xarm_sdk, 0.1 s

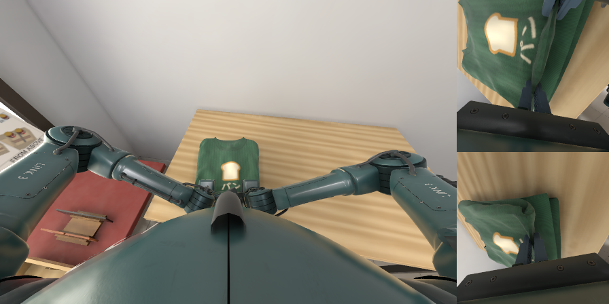R 356 -58 75, 50 12 -86, -86 -1 -50, 7. L 359 67 71, 52 -2 -86, -86 0 -52, 7. Base. Head 0 50. Camera 107 0 623, 64 0 -77, 0 -100 0
right.set_servo_cartesian([356.5, -57.6, 75.0, -149.6, 5.9, -86.2])
right.set_gripper_position(56)
left.set_servo_cartesian([359.4, 66.8, 71.1, -149.0, -1.0, -90.9])
left.set_gripper_position(57)
base.move(0.0, 0.0, 0.0)
head.move(0.0, 50.0)

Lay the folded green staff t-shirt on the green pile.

right.set_servo_cartesian([351.7, -57.8, 72.5, -149.6, 6.3, -86.2])
right.set_gripper_position(48)
left.set_servo_cartesian([355.5, 66.8, 68.7, -149.0, -1.0, -90.9])
left.set_gripper_position(47)
base.move(0.0, -0.2, 0.0)
head.move(0.2, 50.0)
